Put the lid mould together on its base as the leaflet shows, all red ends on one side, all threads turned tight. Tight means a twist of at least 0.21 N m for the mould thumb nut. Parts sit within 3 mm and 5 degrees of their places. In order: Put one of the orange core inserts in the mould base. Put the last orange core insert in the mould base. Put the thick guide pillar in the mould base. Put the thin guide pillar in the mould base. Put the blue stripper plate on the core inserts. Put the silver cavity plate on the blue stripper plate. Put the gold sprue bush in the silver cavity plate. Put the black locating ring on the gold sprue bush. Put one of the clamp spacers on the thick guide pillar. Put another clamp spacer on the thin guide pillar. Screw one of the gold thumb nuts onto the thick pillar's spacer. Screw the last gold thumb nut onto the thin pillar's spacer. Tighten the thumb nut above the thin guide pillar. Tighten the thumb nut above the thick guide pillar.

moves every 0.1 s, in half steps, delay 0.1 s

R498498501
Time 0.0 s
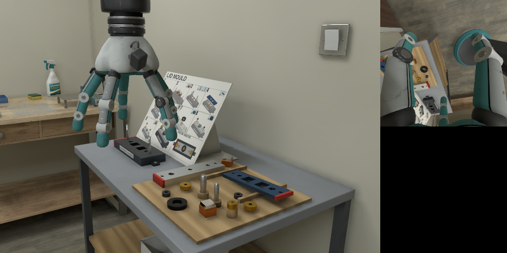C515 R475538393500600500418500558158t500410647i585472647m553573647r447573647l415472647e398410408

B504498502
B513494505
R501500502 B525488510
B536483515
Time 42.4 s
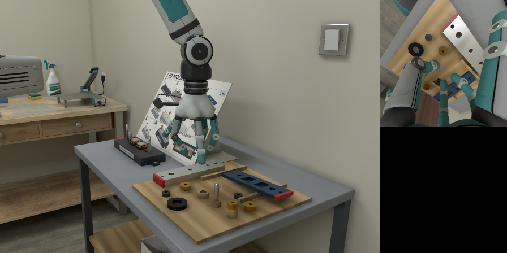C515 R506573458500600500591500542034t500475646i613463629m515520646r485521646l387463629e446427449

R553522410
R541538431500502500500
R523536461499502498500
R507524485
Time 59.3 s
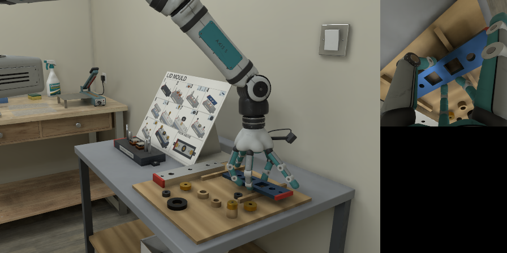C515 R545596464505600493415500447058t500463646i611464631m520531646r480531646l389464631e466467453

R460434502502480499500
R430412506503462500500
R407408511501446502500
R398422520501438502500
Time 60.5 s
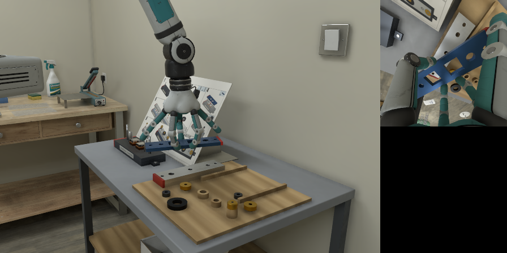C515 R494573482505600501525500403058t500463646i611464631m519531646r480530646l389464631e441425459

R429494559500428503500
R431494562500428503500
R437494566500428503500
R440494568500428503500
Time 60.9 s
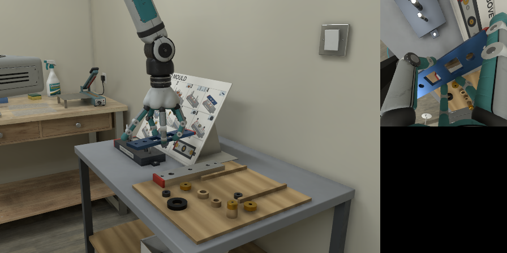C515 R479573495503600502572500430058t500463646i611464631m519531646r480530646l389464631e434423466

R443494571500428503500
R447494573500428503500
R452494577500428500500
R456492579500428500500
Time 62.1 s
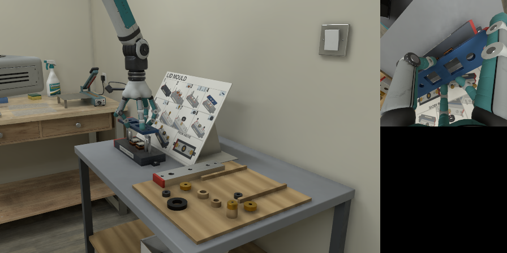C515 R456575539500600499584500555058t500463646i611464631m520531646r480530646l389464631e421430491

hold
R500494497
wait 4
R502494496
hold
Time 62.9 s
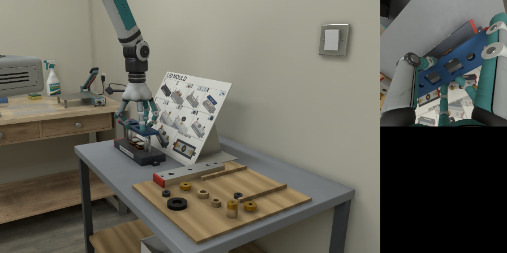C515 R456577539500600500584501555058t500463646i611464631m520531646r480530646l389464631e421431491

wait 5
R500494497
R500496497500498503500
R500498497
R500500497
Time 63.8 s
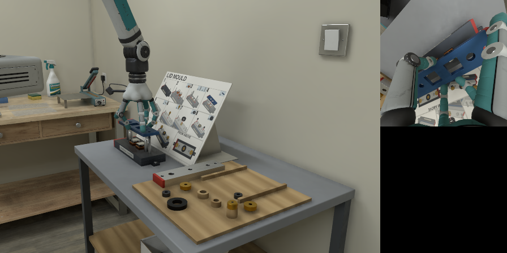C515 R456577539500600499584501555058t500463646i611464631m520531646r480530646l389464631e422431491

R499500498501500502500
R499500498
R500502497
R500504497
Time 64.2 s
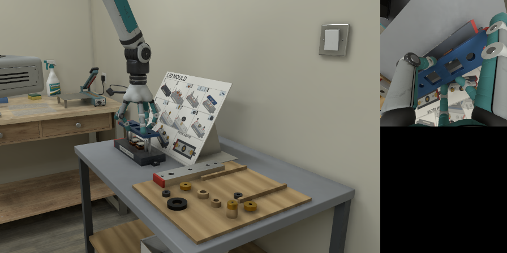C515 R456578539498600500583502556058t500463646i611464631m520531646r480530646l389464631e423432492

R500504497
R499504498
R499504498
R500504497
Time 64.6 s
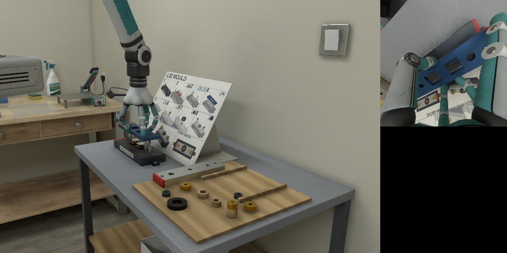C515 R456581539498600500583502556058t500463646i611464631m520531646r480530646l389464631e423434493

R500504497
R500506497
R500506500
R500504500
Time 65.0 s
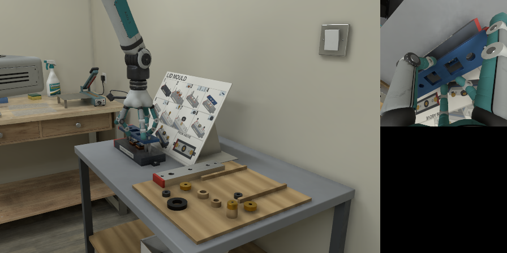C515 R456583539498600500583502556058t500463646i611464631m520531646r480530646l389464631e424435494

R499504498
R499504496
R500504497
R500504497
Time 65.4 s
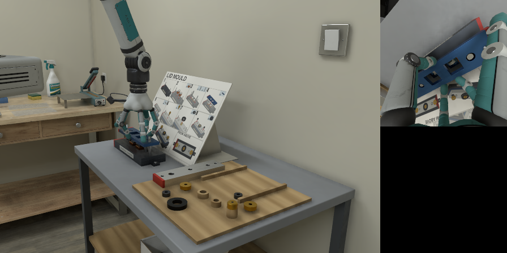C515 R456585539498600500583502556058t500463646i611464631m520531646r480530646l389464631e425437495

R500506497
R499504498
R499504498
R500504497
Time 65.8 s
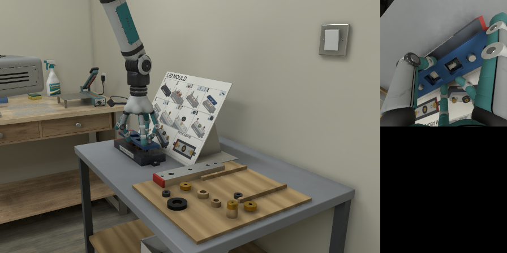C515 R456588539498600500583502556058t500463646i611464631m520531646r480530646l389464631e425439496

R500506497
R500504497
R499504498
R500504500
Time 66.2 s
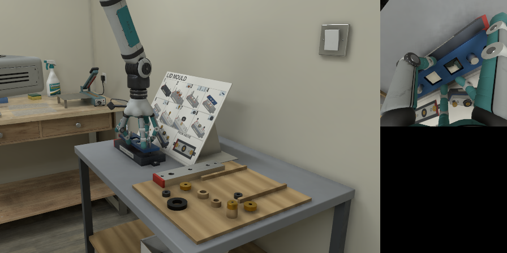C515 R456590539498600500583502556058t500463646i611464631m520531646r480530646l389464631e426440497

R500504500
R500504497
R500502497
hold
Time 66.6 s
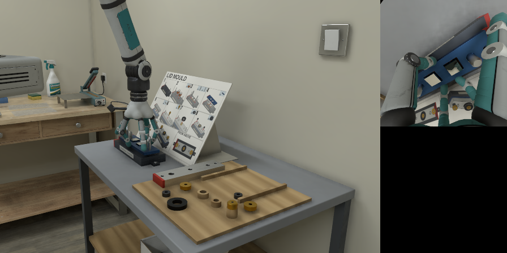C515 R456592539498600500583502556058t500463646i611464631m519531646r480530645l389464631e427442498

hold
R499498498t500520493m493486495r506486495
Rt500507498m498495499r502495499
R499496498500500500500t500500499m501500500r500501500
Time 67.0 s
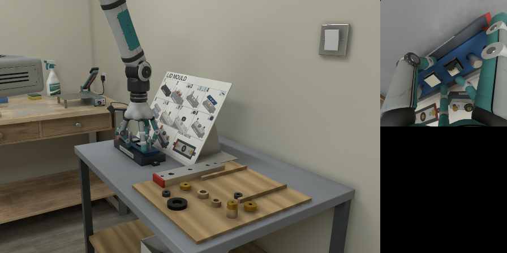C515 R456593539498600500583502556057t500462647i611464631m519530646r479530645l389464631e427442498

R500494497t500500499m501501500
R500482497t500500499r499501500
R503466493500496500500m501501500
R511440482500486500500t500497500m502502500r498502500
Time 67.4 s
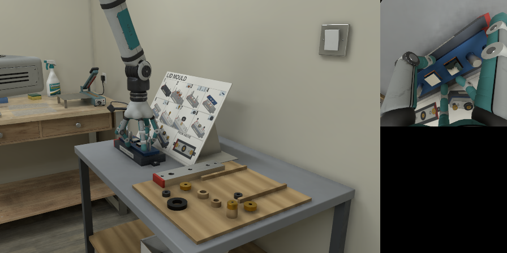C515 R456592539498600500583502556061t500460647i611464631m520532646r479531646l389464631e426441497

R525422467500474500500t500493500i501500499m506506500r495506500l499500499
R545434443500458500500t500490501m508508501r493509501l498499498
R559462425500442500500t500490501i502499498m508508501r492509501
R568486416500434500500t500494500
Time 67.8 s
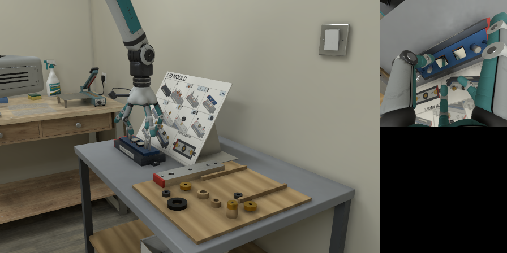C515 R462578533499600500571501571073t500455646i611464631m525536646r475536646l389464631e426431489

R569496415500432500500m503503500
R568498413499430498500
R567498415499430498500
R567498415500432497500
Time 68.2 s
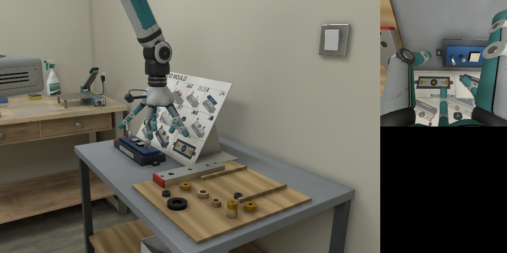C515 R475576517499600500534501594086t500449647i613463629m530541647r470542647l388463629e433429478

R568502413502432499500
R567510415500432500500
R565524419499434498500
R554542431499444498500
